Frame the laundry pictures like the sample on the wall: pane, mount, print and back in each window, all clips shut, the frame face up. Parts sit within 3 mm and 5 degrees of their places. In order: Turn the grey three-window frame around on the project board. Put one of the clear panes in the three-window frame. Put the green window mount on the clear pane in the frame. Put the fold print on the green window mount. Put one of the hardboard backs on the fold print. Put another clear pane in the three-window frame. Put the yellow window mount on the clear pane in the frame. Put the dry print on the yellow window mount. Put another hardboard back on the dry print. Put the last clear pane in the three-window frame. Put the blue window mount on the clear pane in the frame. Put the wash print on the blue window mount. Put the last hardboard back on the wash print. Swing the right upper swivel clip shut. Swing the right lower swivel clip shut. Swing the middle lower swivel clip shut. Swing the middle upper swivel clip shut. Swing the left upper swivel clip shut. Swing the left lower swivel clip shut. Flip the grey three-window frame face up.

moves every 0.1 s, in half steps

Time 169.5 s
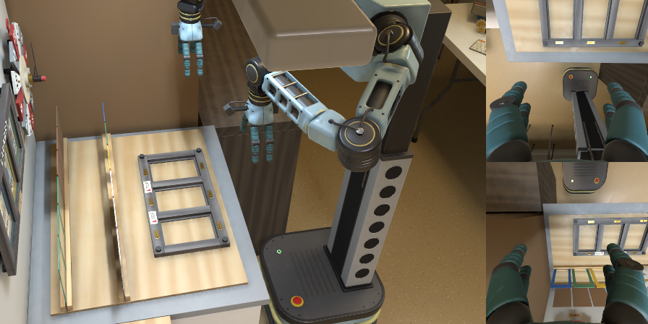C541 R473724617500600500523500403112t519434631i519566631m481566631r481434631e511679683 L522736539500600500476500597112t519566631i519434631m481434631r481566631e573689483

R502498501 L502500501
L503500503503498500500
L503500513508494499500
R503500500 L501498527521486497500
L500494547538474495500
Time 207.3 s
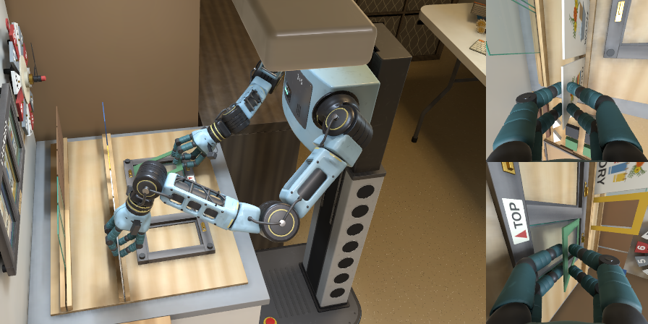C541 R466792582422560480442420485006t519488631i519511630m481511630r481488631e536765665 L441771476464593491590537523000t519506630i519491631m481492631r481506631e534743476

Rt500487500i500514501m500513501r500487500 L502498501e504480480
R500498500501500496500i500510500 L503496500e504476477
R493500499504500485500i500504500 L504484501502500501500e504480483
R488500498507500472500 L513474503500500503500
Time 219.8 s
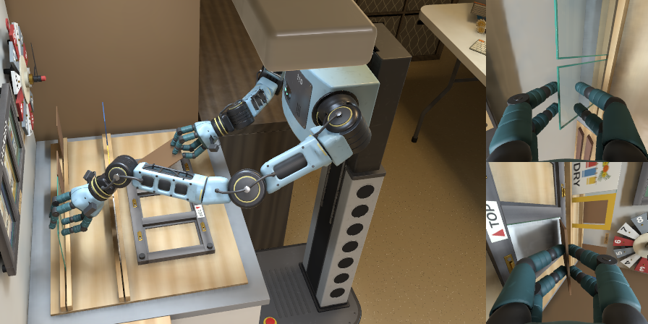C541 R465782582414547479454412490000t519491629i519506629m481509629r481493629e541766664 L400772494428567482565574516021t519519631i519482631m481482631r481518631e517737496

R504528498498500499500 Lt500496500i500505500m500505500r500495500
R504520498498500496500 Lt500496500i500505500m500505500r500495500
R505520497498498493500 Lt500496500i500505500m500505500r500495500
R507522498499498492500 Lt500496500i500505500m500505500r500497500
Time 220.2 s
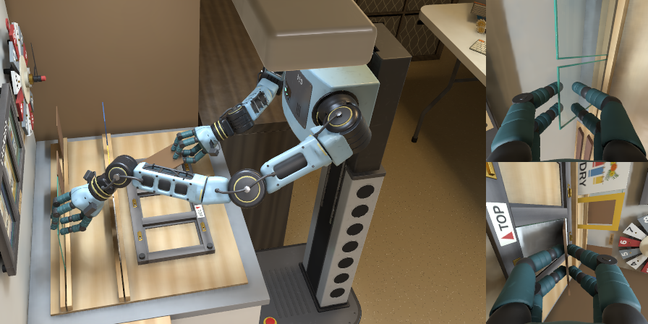C541 R465786582415548478453412491000t519491629i519506629m481508629r481493629e542766664 L400772494428567482565574516012t519515631i519486631m481486631r481514632e517737496

R504520498499496492500m500493497 L503498500t500496501i500501500m500500499r500500499
R497516500499498489500 Lt500498499i500505498m500505498r500494498
R490512499499498489500 Lt500495497i500510495m500510495r500488495
R487508497502500488500t500505498 Lt500493496i500515493m500515494r500485494
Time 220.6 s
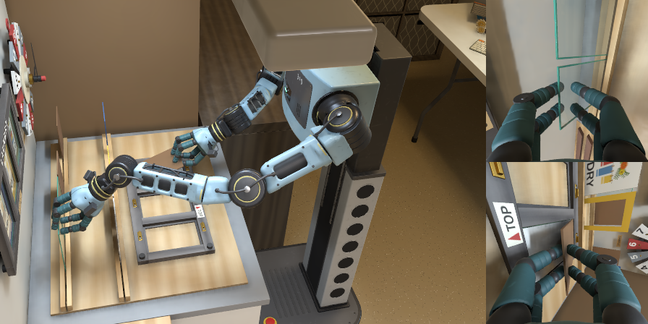C541 R465790582419554477447416491000t519491629i519506629m481508629r481493630e542766664 L401772494428567482565574516008t519512630i519488631m481488631r481513631e517737496

Lm500513495
R497500497501500496500 Li500512495r500487495
R500500500m500494498
L500498500500500503500
hold
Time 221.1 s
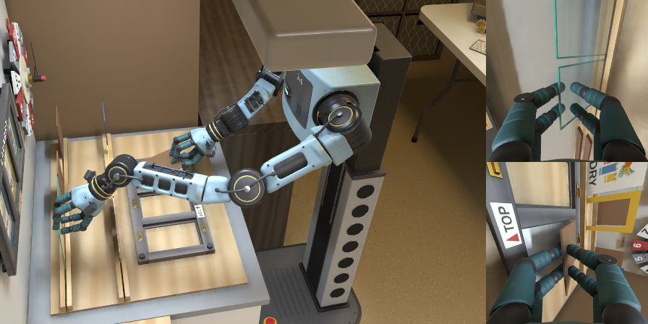C541 R464790582420556477445417491000t519491629i519506629m481508629r481493630e540766663 L401772494429568482566574517006t519512630i519490630m481490630r481513631e516737496

Rt500504498i500495498m500496498r500506497
R500500500506498499500t500501499i500498499m500499499r500502499
R500500500511498499500t500499500i500501500m500501500r500499500
R500500500511498496500t500497500i500503500m500503500r500497500 L503488500501500498500
R500502500508498491500t500495500i500505500m500505501r500496500 L509478502502500494500
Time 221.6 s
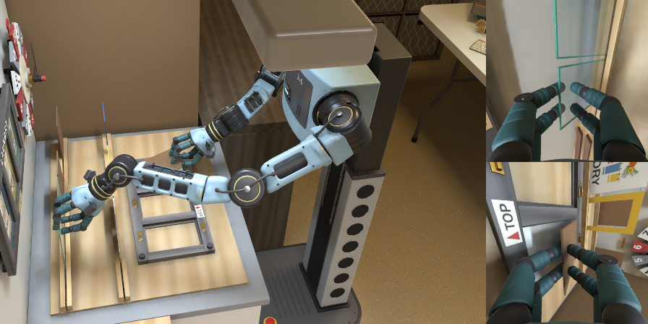C541 R464790582421557479444418486002t519489629i519508630m481509628r481490630e539766662 L401772494429568482566573517006t519512630i519490630m481490630r481513631e516736496

R497502500508500481500t500488501i500515501m500512502r500486500 L523472506503500490500
R493500499509500471500t500490501m500511502r500487501e462506476 L541470511503502487500i500509496m500509496r500486494
R491502498511500462500t500493501m500509502r500491501 L558460515
R493506496512500458500m500505501 L567446517500500500500i500506497m500506497
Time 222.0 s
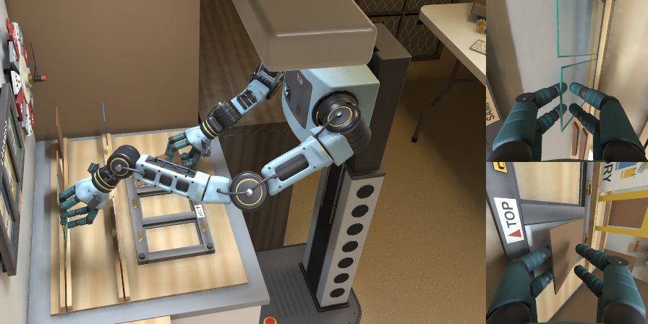C541 R463791582428567482435426483025t519479630i519520631m481519630r481479631e534767659 L405768495434573483570569518002t519511629i519493629m481493629r481511630e518737493

R498510499512500455500 L565420515496500515500i500505498m500506497r500490496e546526448
R504510501512500458500m500502500 L561398514493500528500i500503499r500492496
R513510503511500459500 L557384516490500534500
R520510504510498466500 L559384520492500535500m500507497
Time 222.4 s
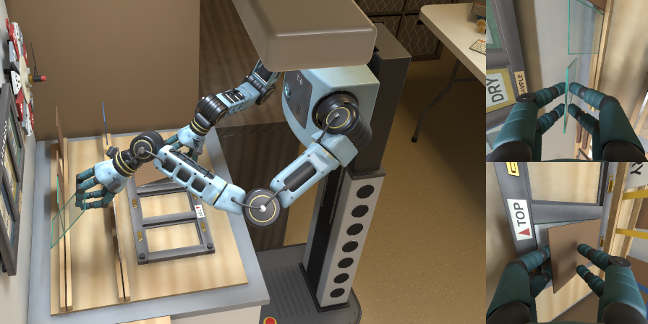C541 R463793582450586487417449478029t519477631i519523631m481523631r481477631e528768652 L417752498425564481562577516000t519510629i519494629m481493629r481508629e526742484

R523508506506500477500 L574400530493500530500
R523504506 L590424542494500523500
R525492508 L607454553
R520480504 L616476561t500496498e537522484
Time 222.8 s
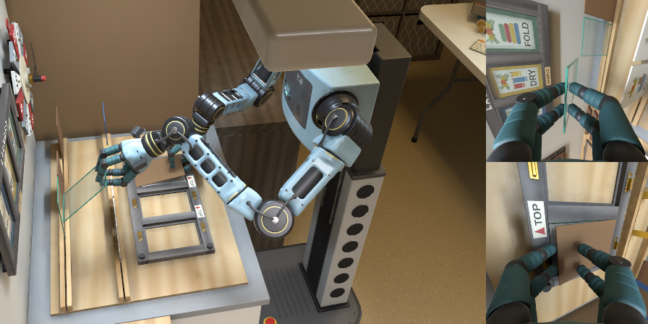C541 R467795583459591489412458477029t519477631i519523631m481523631r481477631e527769651 L428738502417552479550585513000t519509629i519494629m481493629r481508629e533745479

R496468492 L618492565500500500500e533522489
R465460473 L618502565500500497500e529520496
R434450455501500498500 L615508565501500496500r500492497e526522503
R414440444501500496500 L609516566e524524509
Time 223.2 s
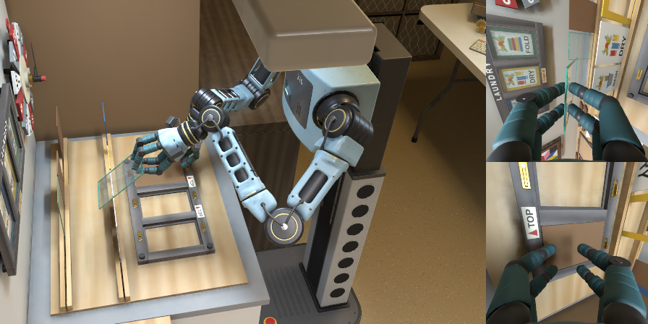C541 R465789581459591490412458477029t519477631i519523631m481523631r481477631e522769645 L448737513417551479550586512000t519509629i519494629m481493629r481508629e539749477

R406434437 L585546566e526530516
R402430436500500497500 L557576566500498500500e530536520
R402430436 L533602567500498503500e532540524
R402430436500500497500 L519610568499500504500e531538528
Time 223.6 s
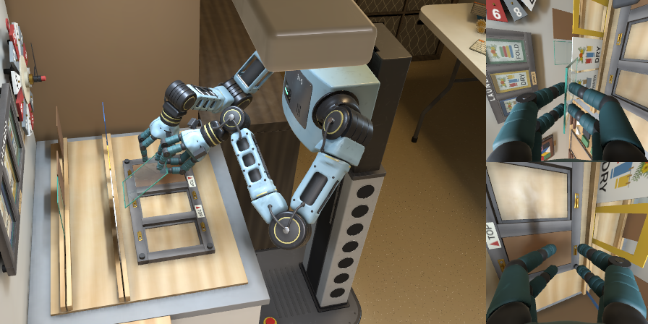C541 R446777569462592490411461477029t519477631i519523631m481523631r481477631e506762629 L462748525417551479550586513000t519509629i519494629m481493629r481508629e544755480

R402432436 L521608575499500504500e527538536
R402438439 L529598581499500504500e524538543
R403460448500500500500 L541586589499500504500e519536549
R410484461 L546572588499500504500e515534551
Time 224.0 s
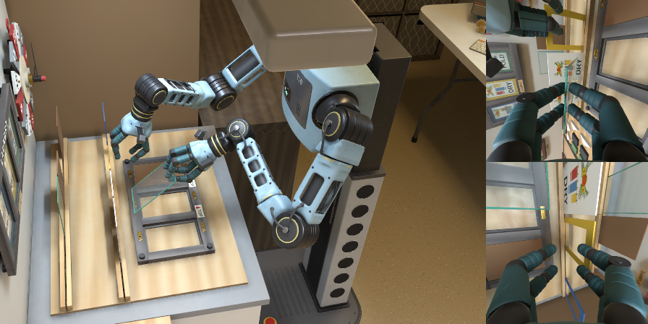C541 R431768559464593491410463477029t519477631i519523631m481523631r481477631e494749616 L465764536416549478547587513000t519509629i519494629m481493629r481508629e548762487

R434512479 L541554576499500504500
R465528492 L531538557
R487526500 L519520534
hold
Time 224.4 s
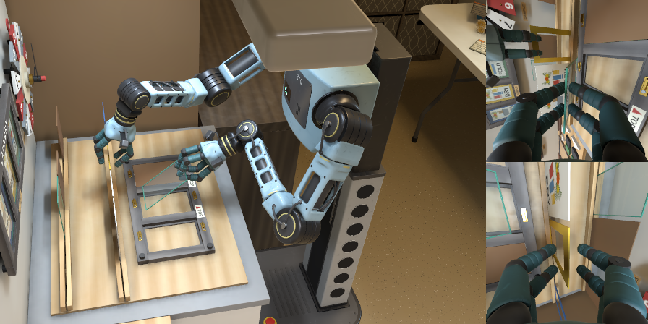C541 R420770555464593491410463477029t519477631i519523631m481523631r481477631e491744612 L472773549415547477545588512000t519509629i519494629m481493629r481508629e550766494

hold
L503500500500502500500
Lr500492496
hold
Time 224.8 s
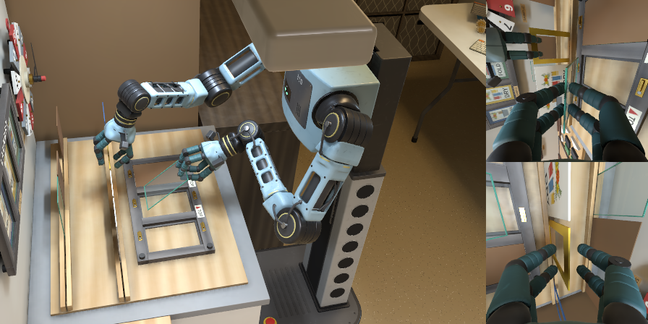C541 R420771555464593491410463477029t519477631i519523631m481523631r481477631e491744612 L472774549415547478545588512000t519509629i519494629m481493629r481508629e550766494

Rt500504500i500496500m500496500r500505500 L502502501
R503500503 L500520503500498500500
R502502501t500504500i500496500m500496500r500505500 L499540504502496501500
Rt500504500i500496500m500496500r500505500 L502548504
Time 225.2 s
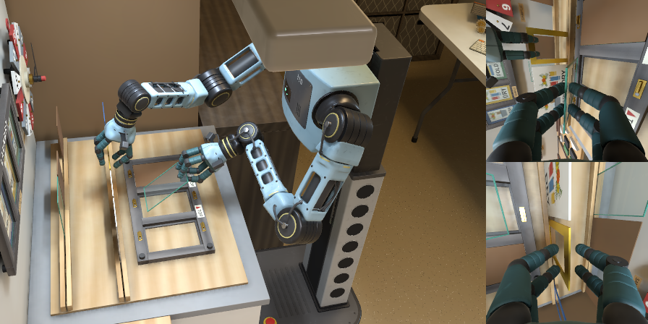C541 R420771555464593491410463477023t519481631i519520631m481520631r481481631e491744612 L472776550415547477545588512000t519509629i519494629m481493629r481508629e551766495

Rt500504500i500496500m500496500r500505500 L505546504
R503500500t500504500i500496500m500496500r500505500 L509546505501500498500
Rt500504500i500496500m500496500r500505500 L512550507503500497500
Rt500504500i500496500m500496500r500505500 L512544507504502495500e507502498
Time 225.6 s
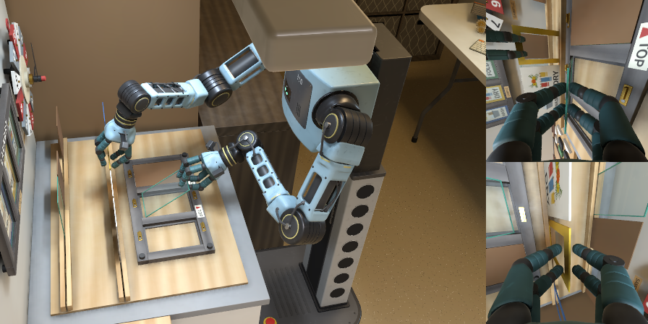C541 R420771555464593491410463477013t519486631i519515631m481515631r481487631e491744612 L473785550415547477545588514000t519509629i519494629m481493629r481508629e554767496

Rt500504500i500496500m500496500r500505500 L510536506505504494500
Rt500504500i500496500m500496500r500505500 L504524501505504494500
Rt500504500i500496500m500496500r500505500 L498516499506502492500m500506498
Rt500504500i500496500m500496500r500505500 L493512496506500490500
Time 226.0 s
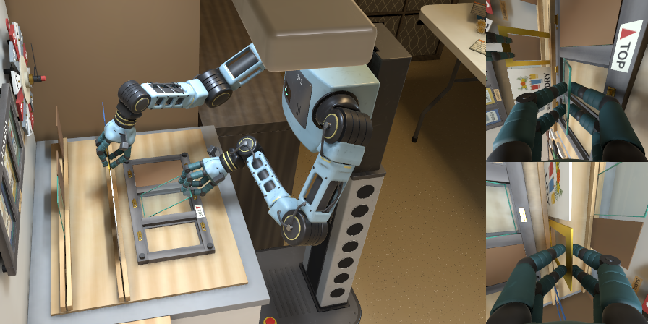C541 R420771555464593491410463477003t519491631i519511631m481511631r481492631e491744612 L474791551416551480549586516000t519509629i519494629m481493629r481508629e555767495

Rt500504500i500498500m500501500r500500499 L490508497506500490500
Rt500500499m500498499r500503498 L491504498i500503499
Rt500503498i500493497m500492497r500508496
Rt500506497i500488495m500487495r500513495
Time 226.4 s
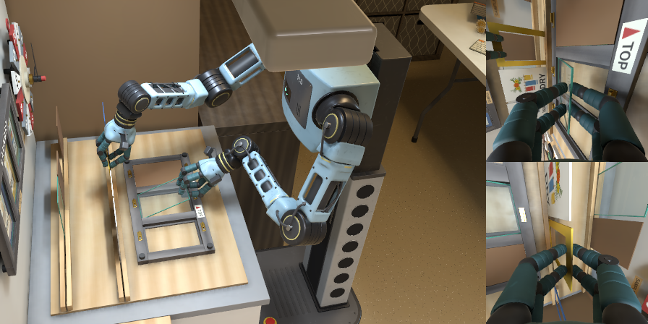C541 R420771555464593491410463477001t519493630i519510631m481510631r481493631e491744612 L472792550419555481553583518000t519509629i519494629m481493629r481508629e554767495

Rt500507497i500487494m500487494r500514494 Lt500496498
L500500500
R502498501
hold
L500500500497500497500t500498499i500502500m500503499r500496498
L500500500494502495500t500500501i500499500m500499500r500499500
L502500501494502492500t500502500i500498500m500498500r500502500
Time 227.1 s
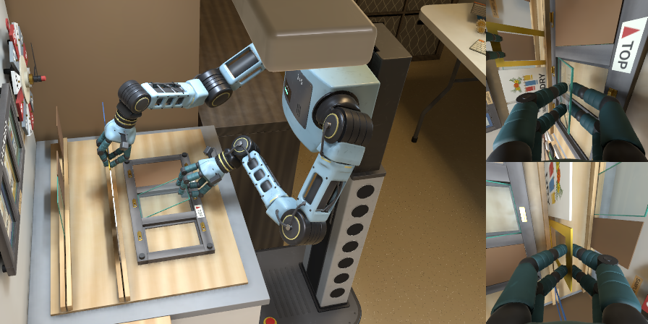C541 R420771555464593491410463477000t519494630i519509631m481509631r481494631e491744612 L472792550419556480553583517000t519510629i519494629m481493629r481508629e553767495

L502502501498502490500t500504500i500495500m500496500r500504500
L498502499501500483500t500511500i500487501m500487501r500512500
L493500496506500474500t500510501i500486501m500487501r500513500
L490500497508500465500i500489502m500489502r500509501
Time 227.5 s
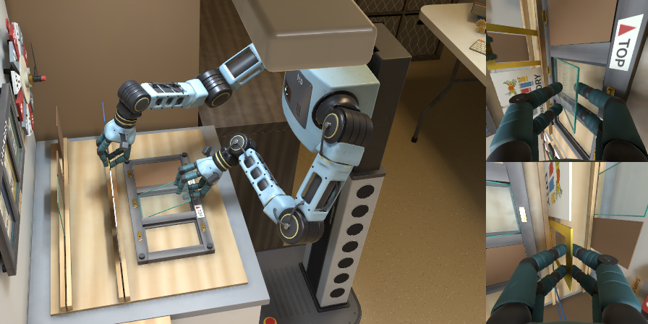C541 R420771555464593491410463477000t519494630i519509631m481509631r481494631e491744612 L472793550425563480561578516019t519519630i519483630m481483630r481518630e552767496

L491502498511500459500t500504501m500494501r500505501
L496506499512500458500t500502501i500497501r500502501
L500508500513500456500e467492517
L506506502512500461500
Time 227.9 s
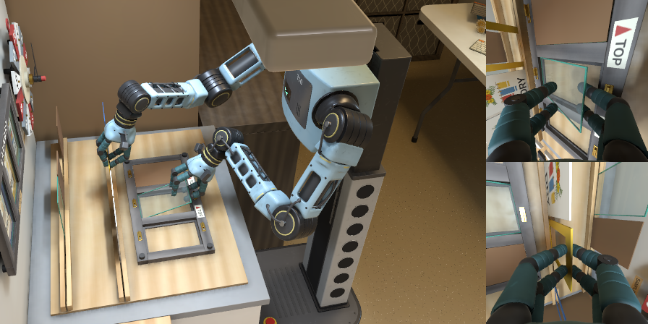C541 R420771555464593491410463477000t519494630i519509631m481509631r481494631e491744612 L471794550443581485578559520029t519523631i519478631m481478631r481523631e548766499

L516504506510500464500
L522502505507500472500
L523500506
L523494506
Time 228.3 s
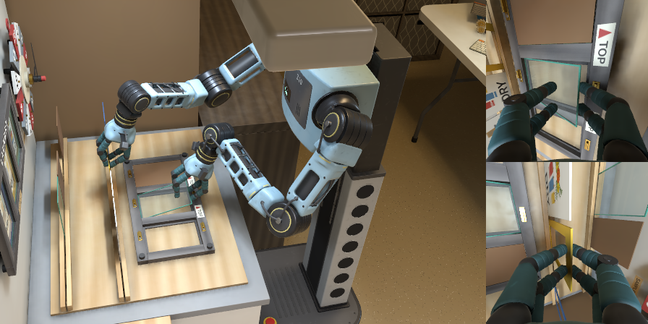C541 R420771555464593491410463477000t519494630i519509631m481509631r481494631e491744612 L474795551458590489587543523029t519523631i519478631m481478631r481523631e545766501

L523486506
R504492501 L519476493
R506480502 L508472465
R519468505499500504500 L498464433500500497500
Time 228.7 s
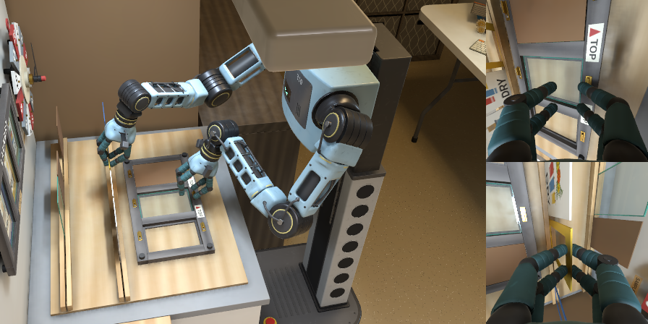C541 R421770556464593491410463477000t519494630i519509631m481509631r481494631e491744612 L477792550458590490587543523029t519523631i519478631m481478631r481523631e546766500

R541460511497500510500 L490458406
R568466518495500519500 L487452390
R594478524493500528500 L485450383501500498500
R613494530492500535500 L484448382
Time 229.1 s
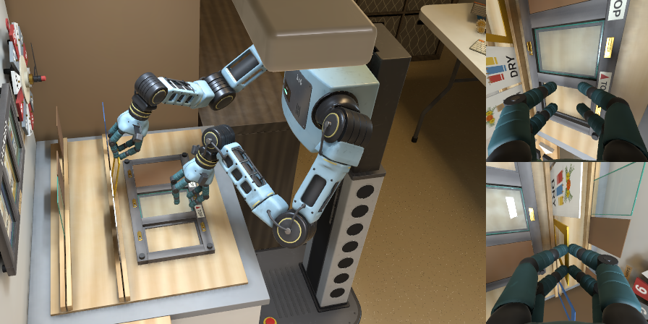C541 R430764558455589489414454478000t519496629i519506630m481507630r481497630e496751618 L474784532460591490588541523029t519523631i519478631m481478631r481523631e549763489

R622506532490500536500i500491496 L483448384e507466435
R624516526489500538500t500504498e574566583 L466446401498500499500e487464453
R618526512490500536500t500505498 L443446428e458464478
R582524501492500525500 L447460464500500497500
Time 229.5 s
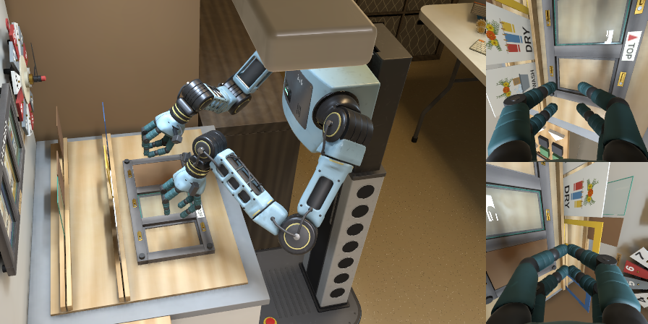C541 R450766562436575484427434481000t519495629i519506630m481508630r481496630e508764632 L469775514461592491589540523029t519523631i519478631m481478631r481523631e547757481

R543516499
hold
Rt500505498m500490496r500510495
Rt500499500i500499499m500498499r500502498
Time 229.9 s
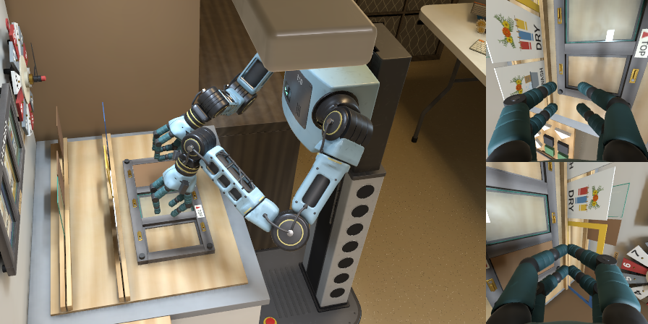C541 R455768561432571483431430483000t519495630i519506630m481508630r481496630e512766635 L464773513462592491589539523029t519523631i519478631m481478631r481523631e544756481

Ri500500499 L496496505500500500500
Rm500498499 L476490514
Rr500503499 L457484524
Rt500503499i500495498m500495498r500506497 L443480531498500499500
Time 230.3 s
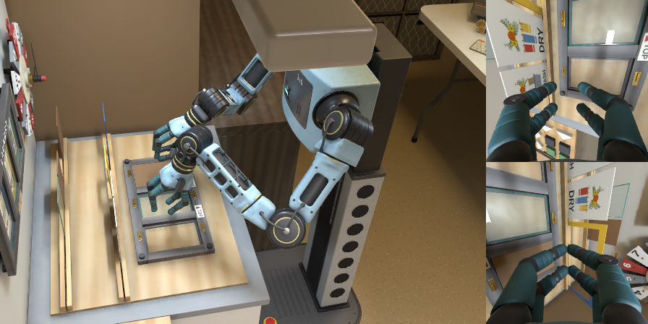C541 R455768561432572483431430483000t519493630i519508630m481508630r481495630e512766635 L461772514462592491589539523029t519523631i519478631m481478631r481523631e540755483

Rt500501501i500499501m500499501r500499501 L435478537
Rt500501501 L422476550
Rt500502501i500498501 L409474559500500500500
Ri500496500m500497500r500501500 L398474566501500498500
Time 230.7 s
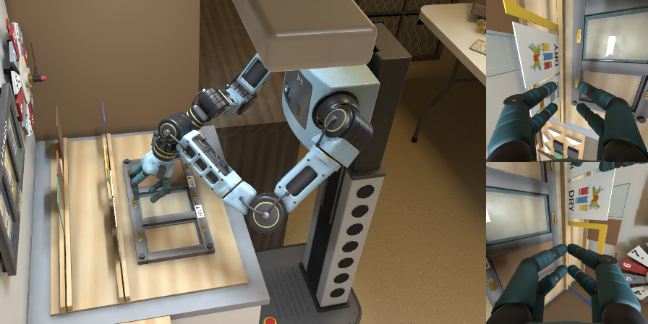C541 R455768561432572483431430483000t519494631i519508631m481508631r481494631e512766635 L448768522463592490590538523029t519523631i519478631m481478631r481523631e528750492

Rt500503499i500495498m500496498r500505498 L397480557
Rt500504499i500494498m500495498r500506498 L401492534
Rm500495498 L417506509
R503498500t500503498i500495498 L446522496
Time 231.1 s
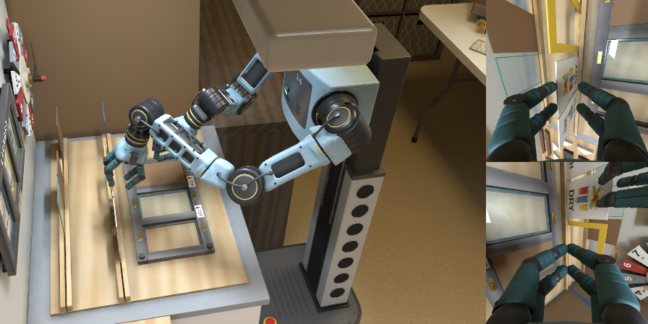C541 R455768562432572483431430483000t519495631i519507631m481507631r481495631e512766635 L431767530465593491590536523029t519523631i519478631m481478631r481523631e516740504

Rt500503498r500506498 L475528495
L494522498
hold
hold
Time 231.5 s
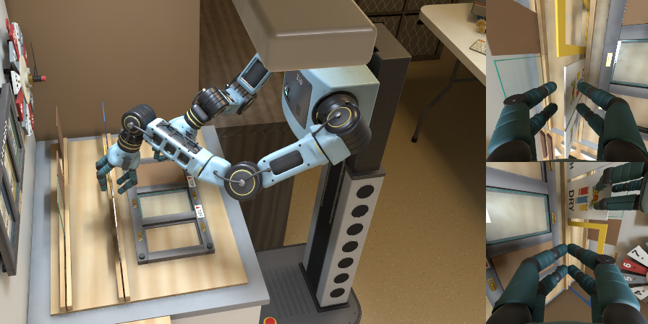C541 R455768561432572483431430483000t519495631i519507631m481508631r481495631e512766635 L427770529464593491590537523029t519523631i519478631m481478631r481523631e515739505

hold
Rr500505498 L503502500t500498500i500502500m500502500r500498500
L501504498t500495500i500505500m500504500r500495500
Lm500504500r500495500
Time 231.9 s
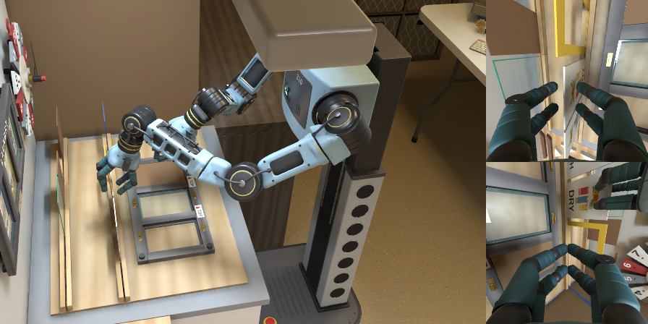C541 R455768561432572483431430483000t519495631i519507631m481508631r481495631e512766635 L427771529464593491590537523023t519520631i519480631m481480631r481520631e515739505

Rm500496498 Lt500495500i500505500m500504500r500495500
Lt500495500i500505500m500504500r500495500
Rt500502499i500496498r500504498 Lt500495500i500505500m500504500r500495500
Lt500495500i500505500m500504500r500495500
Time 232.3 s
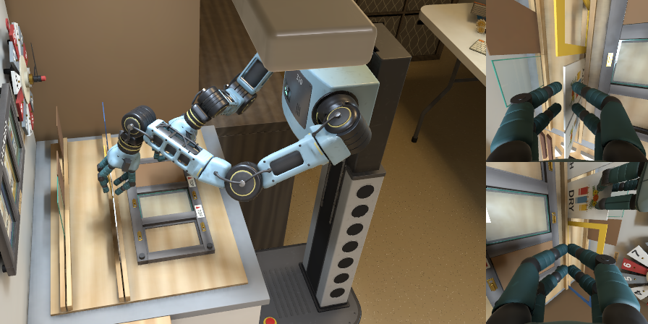C541 R455768561432572483431430483000t519494631i519507631m481508631r481495631e512766635 L427771529464593491590537523012t519514631i519486631m481484631r481515631e516739505

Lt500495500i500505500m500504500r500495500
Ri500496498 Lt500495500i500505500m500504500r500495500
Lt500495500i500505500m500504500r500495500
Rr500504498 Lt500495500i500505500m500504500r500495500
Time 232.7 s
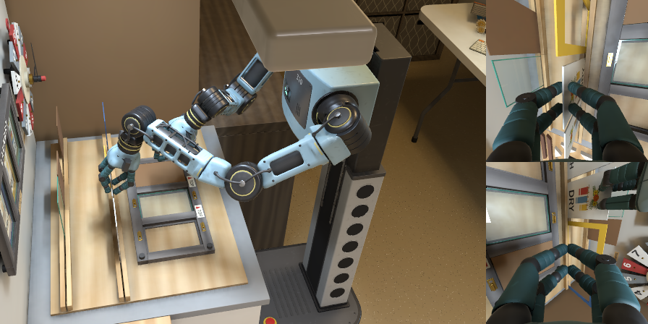C541 R455768561432572483431430483000t519494631i519507631m481508631r481495631e512766635 L427771529464593491590537523002t519508631i519490631m481489631r481509631e516739505

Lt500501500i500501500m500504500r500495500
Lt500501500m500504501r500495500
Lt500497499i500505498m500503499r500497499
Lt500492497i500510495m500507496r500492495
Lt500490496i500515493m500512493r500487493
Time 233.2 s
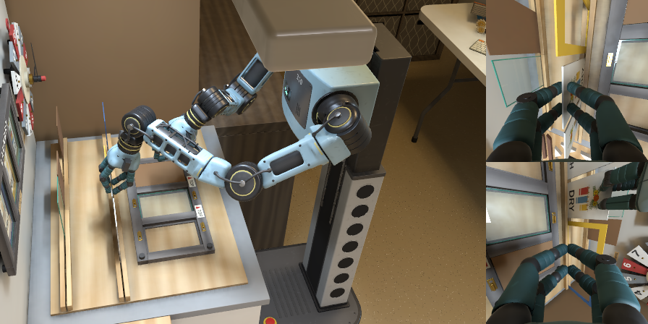C541 R455768561432572483431430483000t519494631i519507631m481508631r481495631e512766635 L427771529464593491590537523000t519507631i519491631m481491631r481507631e515739505

Lm500512494r500487493
Rt500502499i500497498m500497498r500503498 L504496501r500488494
Rt500497500i500502499m500502499r500498499 L506486502
R500500503t500487500i500511500m500511500r500487500 L513474503499500502500
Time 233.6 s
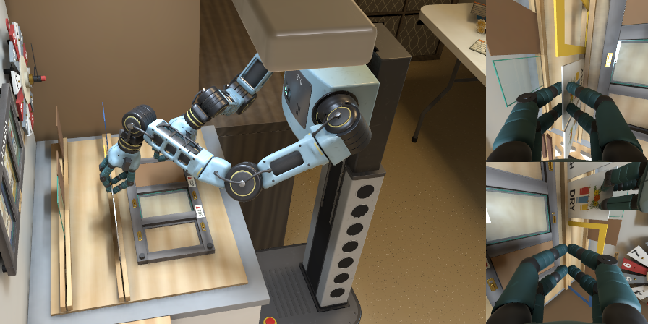C541 R455768561432572483431430483000t519493631i519508630m481509630r481494631e512766635 L428770529464593491590537523000t519506631i519491631m481491630r481506630e516739505

R490502518501500498500t500482501i500516501m500517501r500481501 L530460507498500506500
R476504538501500496500t500485500i500515501 L555450512497500513500
R459508562503500490500i500509500m500509500r500490500 L584440515496500517500
R444510576504500485500t500498500m500503500 L605438515496500517500
